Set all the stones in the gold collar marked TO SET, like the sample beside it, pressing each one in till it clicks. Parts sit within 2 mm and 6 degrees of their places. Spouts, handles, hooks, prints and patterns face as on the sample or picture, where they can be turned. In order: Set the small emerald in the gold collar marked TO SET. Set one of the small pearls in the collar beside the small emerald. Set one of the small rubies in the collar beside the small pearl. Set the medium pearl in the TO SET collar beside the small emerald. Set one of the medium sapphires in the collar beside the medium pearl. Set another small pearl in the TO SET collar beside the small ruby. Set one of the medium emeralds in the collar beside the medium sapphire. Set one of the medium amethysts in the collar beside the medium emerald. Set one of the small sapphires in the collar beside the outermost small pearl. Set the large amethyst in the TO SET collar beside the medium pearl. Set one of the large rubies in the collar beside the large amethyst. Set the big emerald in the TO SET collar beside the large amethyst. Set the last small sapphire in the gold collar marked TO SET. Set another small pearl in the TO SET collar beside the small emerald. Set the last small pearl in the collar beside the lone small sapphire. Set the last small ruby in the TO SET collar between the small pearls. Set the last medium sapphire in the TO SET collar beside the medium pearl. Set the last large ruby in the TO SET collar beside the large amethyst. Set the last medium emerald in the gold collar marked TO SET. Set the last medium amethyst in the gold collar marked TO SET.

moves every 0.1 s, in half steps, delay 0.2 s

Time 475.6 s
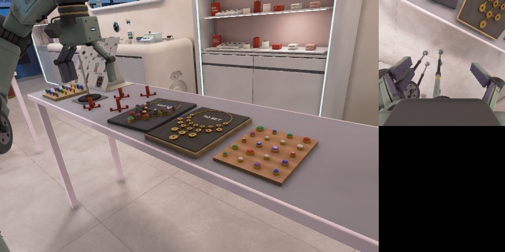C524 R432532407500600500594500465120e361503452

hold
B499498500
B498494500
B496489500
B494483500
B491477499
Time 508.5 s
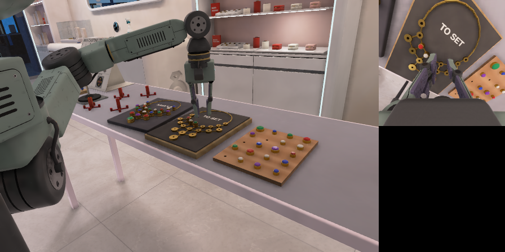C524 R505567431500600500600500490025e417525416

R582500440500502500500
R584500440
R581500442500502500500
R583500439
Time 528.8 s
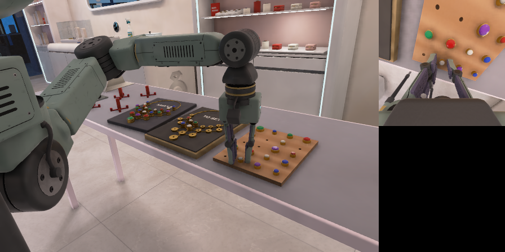C524 R521578380500600500593500464023e438520415

R500500500500500500477
hold
hold
hold
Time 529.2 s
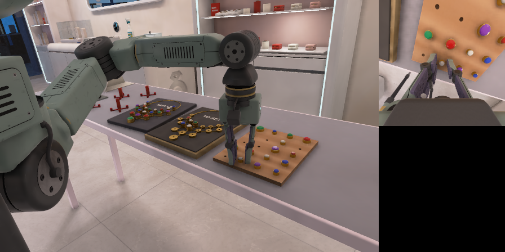C524 R521578380500600500593500464021e438521415

hold
hold
hold
hold
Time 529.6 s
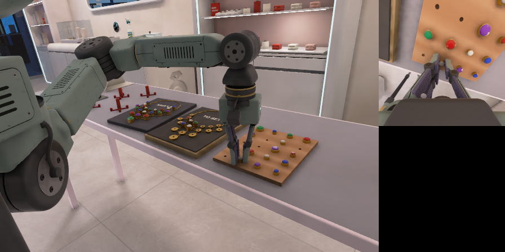C524 R521578380500600500593500464011e438521415

R500498500
R500490500
R499480502
R495464509
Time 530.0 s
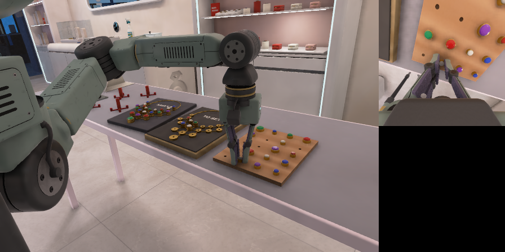C524 R521578380500600500593500464011e438521415

R490454520
R480454544
R470462568
R461478586
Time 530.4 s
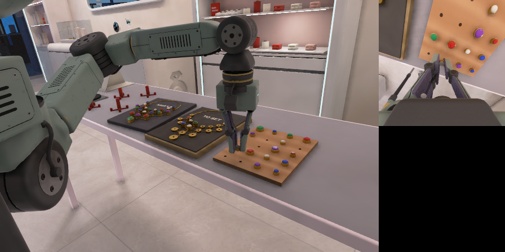C524 R520570383500600500593500464011e436518414

R458492591
R457498595
R456500596
R457500595
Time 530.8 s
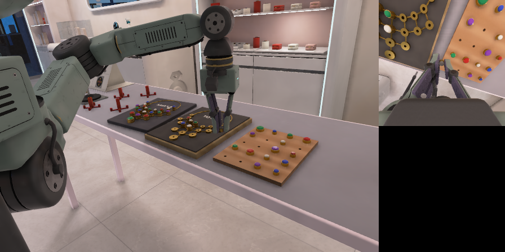C524 R511565401500600499593500464011e425519415

R457500593
R458500595
R459502594
R458502591
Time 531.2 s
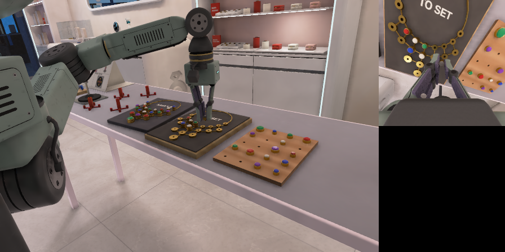C524 R502565422500600499593500464011e415523415

R459502589
R468504571
R474510556
R486514533
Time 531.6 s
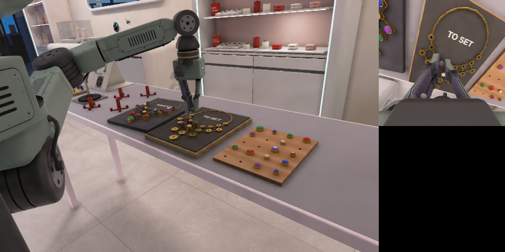C524 R494566441500600499593500464011e410525415

R494514517
R498510504
R500504500
hold
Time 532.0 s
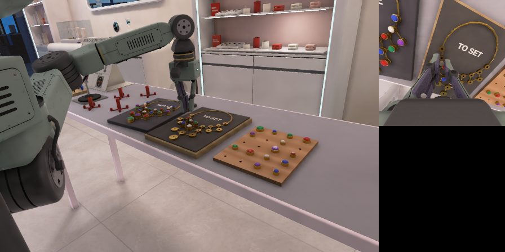C524 R491568448500600500593500464011e409527416

hold
R501512498
R499524497
R498526499
R500518500
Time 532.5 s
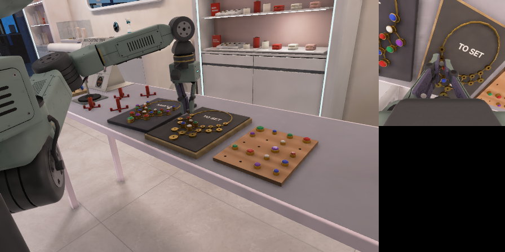C524 R491570448500600500593500464011e408528416

R500516500
R500518500
R500520500
R500524500
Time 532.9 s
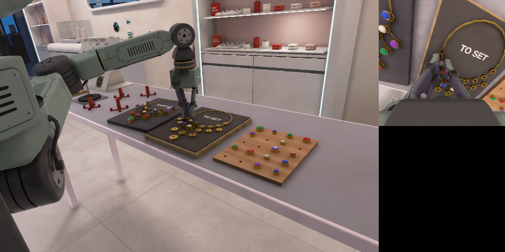C524 R491574448500600500593500464011e408530416

R500526500
R498524499
R498512499
R498502499
R500498500
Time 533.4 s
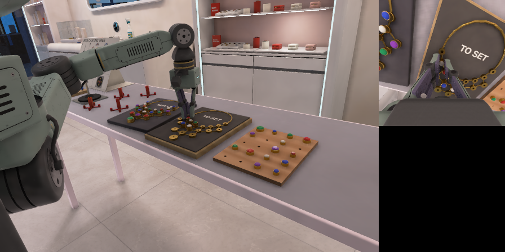C524 R491574448501600501593500464010e407530416

R500496500
hold
hold
hold
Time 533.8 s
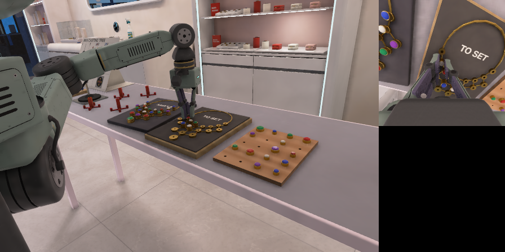C524 R491574448500600500593500464010e408530416

hold
hold
R498496499500500500510
R498496499500500500506
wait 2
R501496498
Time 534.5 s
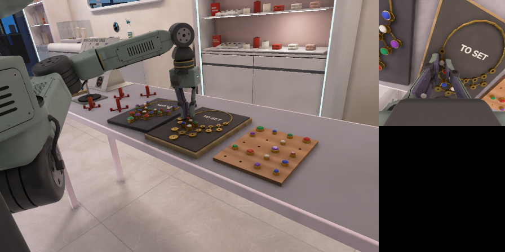C524 R490573448500600500593500464017e407530416

R501484498
R509474487
R521470468
R533478443500502500508
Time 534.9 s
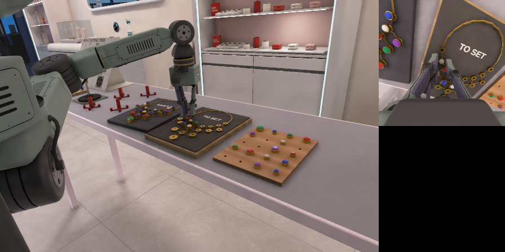C524 R491571447500600500593500464017e408529416

R548486419500504500500
R555494409e531480500
R557498405500504500500
R556500403
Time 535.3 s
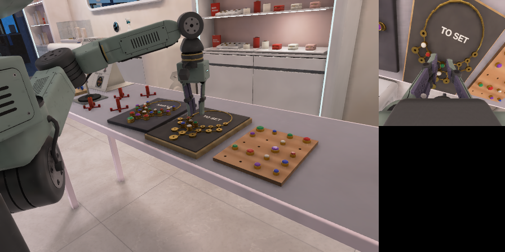C524 R499567433500600500593500463024e411525416

R556500403498504499500
R554502406498504499500
R552502410498504499500
R547510421
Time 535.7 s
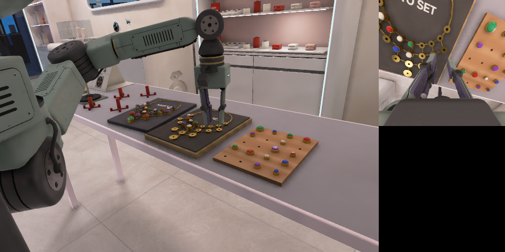C524 R511567412500600501592500460025e421522416

R536522442500502500500
R522528466500502500500
R510526485
R503518495
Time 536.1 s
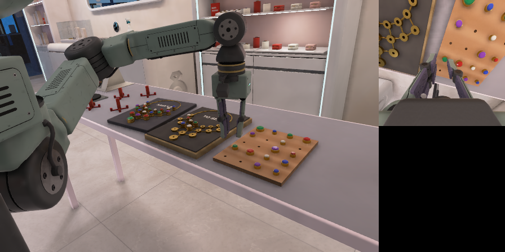C524 R520570397500600501591501458025e432520415

hold
R500502500
hold
hold
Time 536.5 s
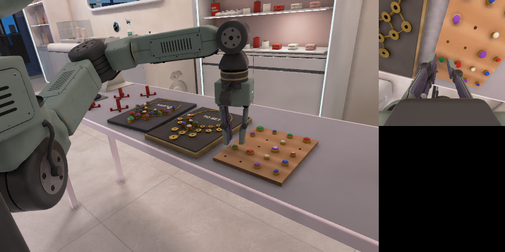C524 R521573396500600500591500458025e433522416

hold
R499512502
R499524502
R500526500
R500516500
R500508500
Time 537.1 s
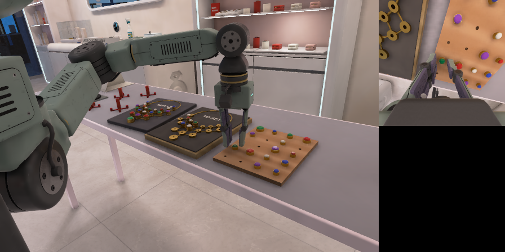C524 R521577396500600500591500458025e433524417

R500502500
hold
R500498500500500500475
R500500500
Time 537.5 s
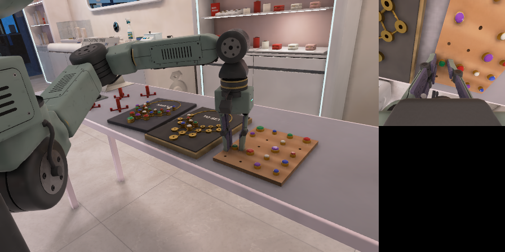C524 R521578396500600500591500458025e433524417

hold
hold
hold
hold
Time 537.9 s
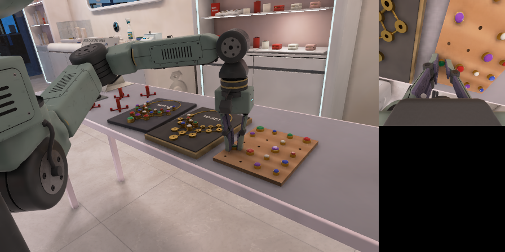C524 R521578396500600500591500458015e433524417

hold
hold
R500498500
R500490500
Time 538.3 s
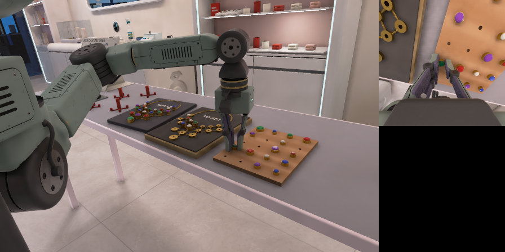C524 R521578396500600500591500458014e433524417

R499478502
R494462508
R484452519
R463454542
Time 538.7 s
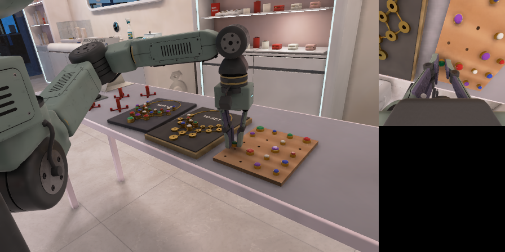C524 R520573396500600500591500458014e432522416

R443464563
R431478579
R429494583
R428500585
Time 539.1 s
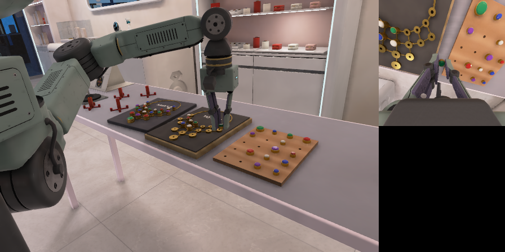C524 R511566407501600500591500458014e424521416

R426500584
R428500580
R432502577
R444506566e462496487
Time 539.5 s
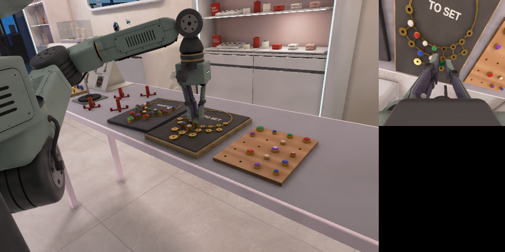C524 R495565425501600500591499458014e409524415

R456510552e471476483
R474512529e481482488
R488514514e493496496
R497512505
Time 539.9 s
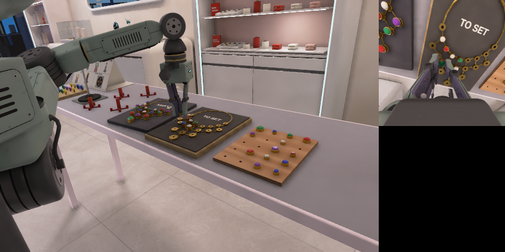C524 R484567438500600500591500458014e400523412

hold
hold
hold
R500512500
R500524500
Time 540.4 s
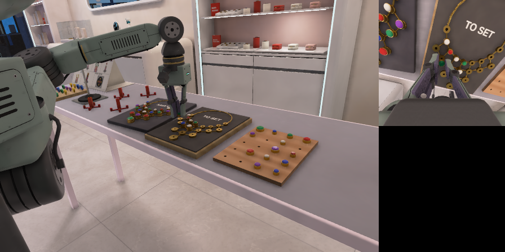C524 R484569439500600500591500458014e399523412

R500524500
R500518500
R500516500
R500518500
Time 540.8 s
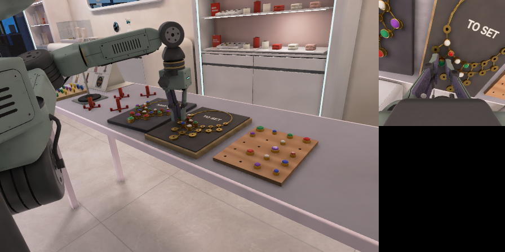C524 R484572439500600500591500458014e398525412

R500520500
R500526500
hold
hold
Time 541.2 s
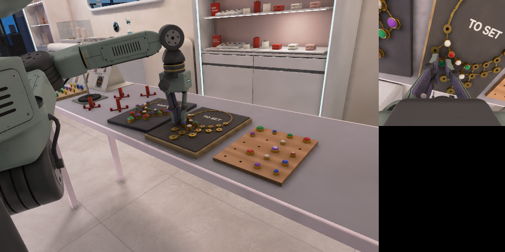C524 R484574439500600501591500458014e398526412

R500514500
R500502500
R500498500
R500496500
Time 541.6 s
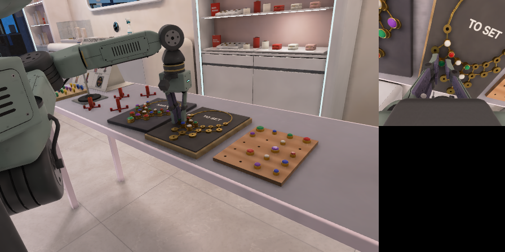C524 R484574439500600501591500458014e398526412

hold
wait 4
R500498500500500500510
R500498500500500500506
hold
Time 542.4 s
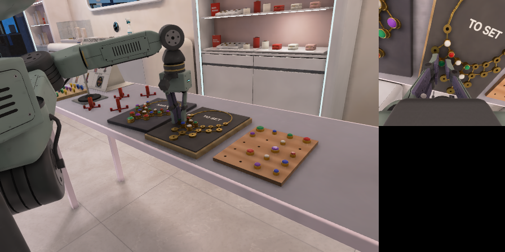C524 R484574439500600500591500458014e398526412

R500500500
R500494500
R500482500
R514474494
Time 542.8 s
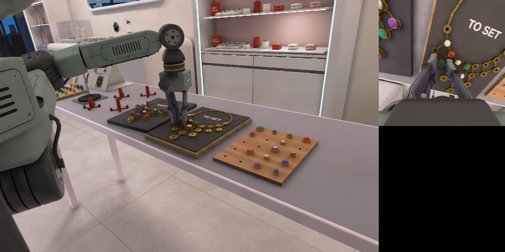C524 R484573439500600500591500458020e398526412

R536472482500502500500
R560478470500506500505
R582486458500506500500
R593494453500506500500
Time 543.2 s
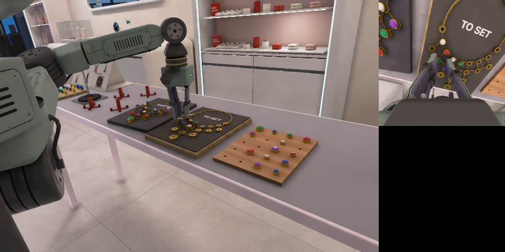C524 R487569437500600500591500458020e401523412

R597498450500508500500
R599500451500508500500
R600500450500508500500
R597502450500508500500
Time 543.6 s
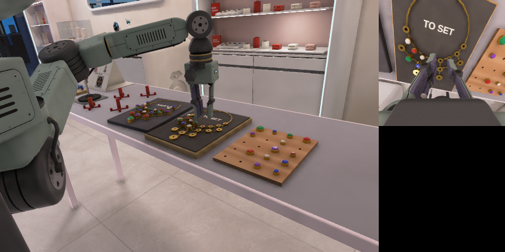C524 R506567428500600500588500453025e418521415

R593502453501508498500
R582510458501506498500
R563524469501504498500
R538530483
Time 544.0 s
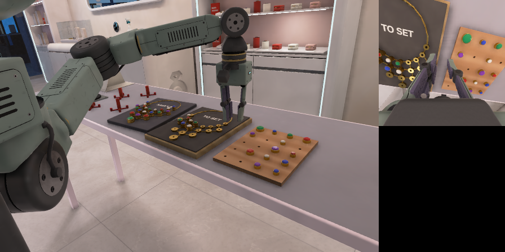C524 R527567417499600500585501448025e438520415

R515526492498502499500
R504516497
hold
R500502500501500498500
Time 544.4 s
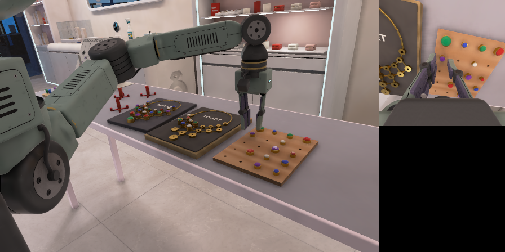C524 R536572412499600500584501446025e446523414

hold
hold
R500512500
R500524500
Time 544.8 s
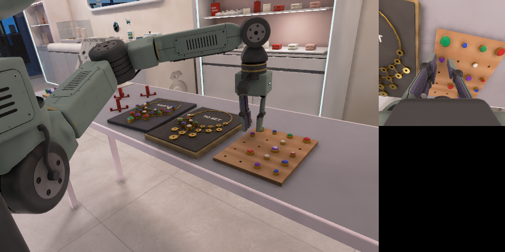C524 R536573412500600500584500446025e446523414

R499524502
R499516502
R500508500
hold
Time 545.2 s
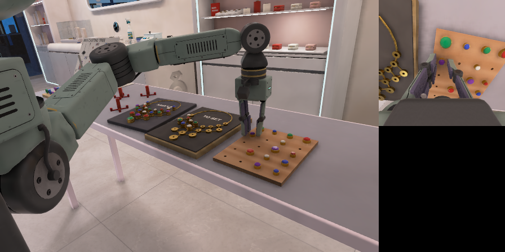C524 R536577412500600500584500446025e446525415

hold
R500500500500500500475
hold
hold
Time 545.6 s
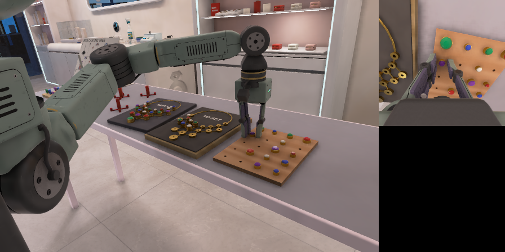C524 R536578412500600500584500446025e446525415

hold
hold
hold
hold
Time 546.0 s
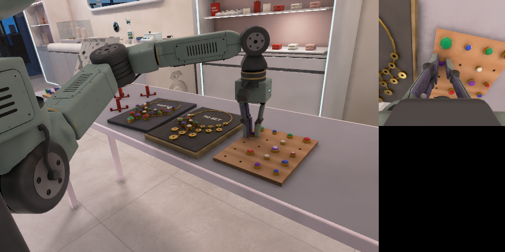C524 R536578412500600500584500446015e446525415

hold
R500498500
R500490500
R499480502
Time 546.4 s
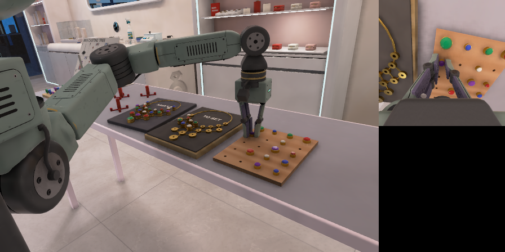C524 R536578412500600500584500446014e446525415

R493466505
R481454511
R458454526
R437462540
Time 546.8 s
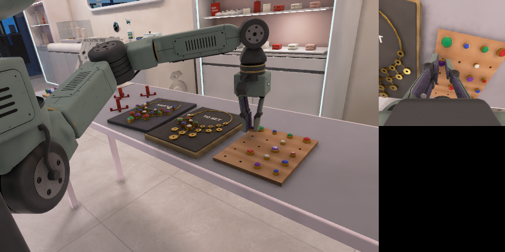C524 R535573413500600500584500446014e445524415

R420476551
R416490556
R413498557
R412500559
